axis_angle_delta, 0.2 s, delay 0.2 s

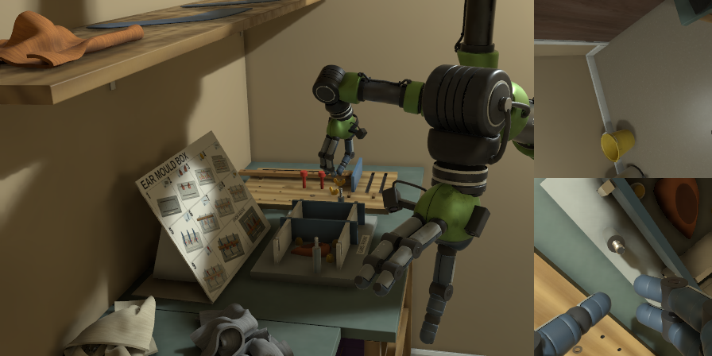R 315 -478 146, 20 1 -98, 91 37 19, 16, tips 0 -17 146, 12 16 146, -12 16 147. L 683 497 325, 66 30 -69, -63 -29 -72, 126, tips 0 75 145, 12 -74 147, -12 -74 147. Base. Camera 1018 1059 690, -30 -90 -31, -94 33 -5

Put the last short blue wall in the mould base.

right position: -6.6 -8.5 0.0; rotation: -0.11 0.00 -0.99 20.0; gripper: 1.6; thumb: 0.0 0.0 0.0; index: 0.0 0.0 0.0; middle: 0.0 0.0 0.0
left position: 0.0 0.0 0.0; rotation: -0.71 0.57 0.42 0.1
base: 0.0 0.0 0.0
